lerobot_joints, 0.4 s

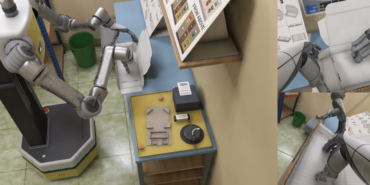R joints 41 31 -49 111 56 -68 -14, 572 -3 817, 10 0 -99, 16 99 2, 79, tips 11 3 134, 24 98 136, 6 99 135, -11 99 132. L joints 14 31 -26 124 22 -76 59, 574 169 829, 4 -42 -91, -99 -10 0, 104, tips 6 39 115, 25 -132 121, 6 -115 134, -11 -115 130. Torso joints 697. Base. Camera 526 -1346 2170, 5 64 -77, 99 -14 -6
{"right_j1.pos": 40.6, "right_j2.pos": 30.6, "right_j3.pos": -49.0, "right_j4.pos": 110.7, "right_j5.pos": 56.4, "right_j6.pos": -68.1, "right_j7.pos": -14.4, "right_grip.pos": 76, "right_thumb_x.pos": 10.8, "right_thumb_y.pos": 3.3, "right_thumb_z.pos": 134.0, "right_index_x.pos": 24.3, "right_index_y.pos": 98.3, "right_index_z.pos": 135.5, "right_middle_x.pos": 6.5, "right_middle_y.pos": 98.5, "right_middle_z.pos": 135.4, "right_ring_x.pos": -11.4, "right_ring_y.pos": 99.5, "right_ring_z.pos": 131.6, "left_j1.pos": 13.5, "left_j2.pos": 30.6, "left_j3.pos": -26.0, "left_j4.pos": 124.2, "left_j5.pos": 22.0, "left_j6.pos": -76.3, "left_j7.pos": 58.7, "left_grip.pos": 100, "left_thumb_x.pos": 5.7, "left_thumb_y.pos": 39.0, "left_thumb_z.pos": 114.8, "left_index_x.pos": 24.7, "left_index_y.pos": -132.4, "left_index_z.pos": 121.5, "left_middle_x.pos": 6.5, "left_middle_y.pos": -115.2, "left_middle_z.pos": 134.4, "left_ring_x.pos": -11.3, "left_ring_y.pos": -115.2, "left_ring_z.pos": 130.3, "t1.pos": 696.8, "forward.pos": 0.0, "left.pos": 0.0, "turn_left.pos": 0.0}

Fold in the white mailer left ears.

{"right_j1.pos": 39.8, "right_j2.pos": 30.6, "right_j3.pos": -49.0, "right_j4.pos": 110.1, "right_j5.pos": 56.6, "right_j6.pos": -66.8, "right_j7.pos": -15.6, "right_grip.pos": 62, "right_thumb_x.pos": 11.8, "right_thumb_y.pos": 9.8, "right_thumb_z.pos": 134.7, "right_index_x.pos": 24.0, "right_index_y.pos": 95.8, "right_index_z.pos": 135.7, "right_middle_x.pos": 6.4, "right_middle_y.pos": 97.9, "right_middle_z.pos": 135.4, "right_ring_x.pos": -11.3, "right_ring_y.pos": 98.9, "right_ring_z.pos": 131.6, "left_j1.pos": 14.7, "left_j2.pos": 30.4, "left_j3.pos": -25.9, "left_j4.pos": 124.5, "left_j5.pos": 22.6, "left_j6.pos": -79.0, "left_j7.pos": 60.0, "left_grip.pos": 99, "left_thumb_x.pos": 5.9, "left_thumb_y.pos": 39.3, "left_thumb_z.pos": 115.1, "left_index_x.pos": 24.6, "left_index_y.pos": -131.6, "left_index_z.pos": 121.8, "left_middle_x.pos": 6.4, "left_middle_y.pos": -98.2, "left_middle_z.pos": 135.1, "left_ring_x.pos": -11.2, "left_ring_y.pos": -102.5, "left_ring_z.pos": 131.8, "t1.pos": 696.3, "forward.pos": 0.0, "left.pos": 0.1, "turn_left.pos": 0.0}
